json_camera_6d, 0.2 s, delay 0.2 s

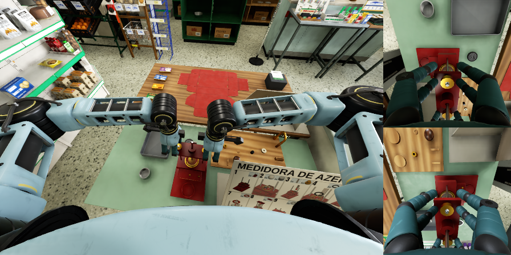R 74 94 511, 0 55 84, -16 83 -54, 34, tips 18 -25 131, 19 25 131, -19 26 131, -19 -26 131. L -72 75 523, 0 55 84, 16 -82 54, 35, tips 19 26 131, 19 -25 131, -19 -26 131, -19 26 131. Base. Camera 729, 0 -55 -84
{"right": {"position": [0.074, 0.094, 0.511], "rotation": [0.988, 0.132, -0.084, -0.156, 0.825, -0.543], "gripper": 0.034, "thumb": [0.018, -0.025, 0.131], "index": [0.019, 0.025, 0.131], "middle": [-0.019, 0.026, 0.131], "ring": [-0.019, -0.026, 0.131]}, "left": {"position": [-0.072, 0.075, 0.523], "rotation": [-0.987, -0.133, 0.086, 0.158, -0.825, 0.543], "gripper": 0.035, "thumb": [0.019, 0.026, 0.131], "index": [0.019, -0.025, 0.131], "middle": [-0.019, -0.026, 0.131], "ring": [-0.019, 0.026, 0.131]}, "base": [0.000, 0.000, 0.000]}

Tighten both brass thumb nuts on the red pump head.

{"right": {"position": [0.074, 0.091, 0.513], "rotation": [0.999, -0.044, 0.031, 0.054, 0.833, -0.551], "gripper": 0.035, "thumb": [0.018, -0.025, 0.131], "index": [0.019, 0.026, 0.131], "middle": [-0.019, 0.026, 0.131], "ring": [-0.019, -0.026, 0.131]}, "left": {"position": [-0.072, 0.078, 0.521], "rotation": [-0.999, 0.044, -0.030, -0.053, -0.834, 0.550], "gripper": 0.035, "thumb": [0.019, 0.026, 0.131], "index": [0.019, -0.026, 0.131], "middle": [-0.019, -0.026, 0.131], "ring": [-0.019, 0.027, 0.131]}, "base": [0.000, 0.000, 0.000]}
